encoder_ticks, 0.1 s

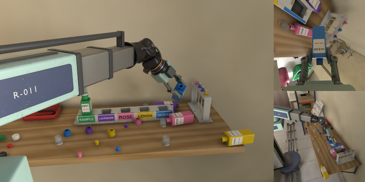R joints 36 85 97 97 -30 -54 -64, 618 -530 170, 19 -64 -74, 56 -55 62, 39. Torso joints 702. Camera -198 -315 530, 91 -5 -40, -7 -100 -3
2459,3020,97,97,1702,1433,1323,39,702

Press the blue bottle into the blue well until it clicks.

2415,3019,109,109,1642,1377,1163,30,702
